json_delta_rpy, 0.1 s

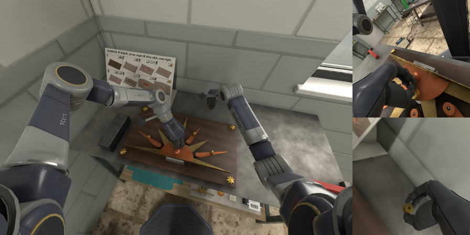R 637 -189 94, 4 0 -100, 100 6 4, 16, tips 15 30 124, 24 63 126, 6 60 125, -10 43 56, -22 42 50. L 428 9 57, -4 -2 -100, 70 71 -4, 0, tips 18 -54 115, 24 -65 125, 6 -67 125, -10 -40 66, -21 -39 58. Base. Head 0 53. Camera 106 -2 683, 60 0 -80, 0 -100 0

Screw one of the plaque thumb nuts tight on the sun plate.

{"right": {"position": {"x": 0.4, "y": 0.2, "z": -0.3}, "grip": 0.01}, "left": {"position": {"x": 0.3, "y": 0.6, "z": 7.6}, "rotation": {"roll": -0.4, "pitch": -0.4, "yaw": 3.8}, "grip": 0.44, "thumb": {"thumb_x": -0.2, "thumb_y": 6.8, "thumb_z": 0.5}, "index": {"index_x": -1.5, "index_y": -1.8, "index_z": 0.4}}}
